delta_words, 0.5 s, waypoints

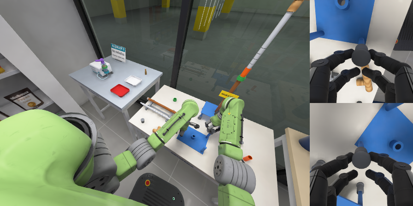R 390 653 337, -1 100 1, -100 -1 -6, 22, tips 18 -19 147, 18 19 147, -18 15 146, -18 -15 146. L 167 655 325, -3 100 2, -44 1 -90, 20, tips 19 17 147, 18 -19 146, -18 -9 143, -18 9 144. Base. Camera 1466, 0 75 66, 100 0 0

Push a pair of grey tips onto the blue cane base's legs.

R left 1 down 11 near 1 close 16t500507497i499490496m500494497r500505497 L right 1 down 11 tipaway 0 close 14t500497499i500505499m500497502r500503502 B500500500
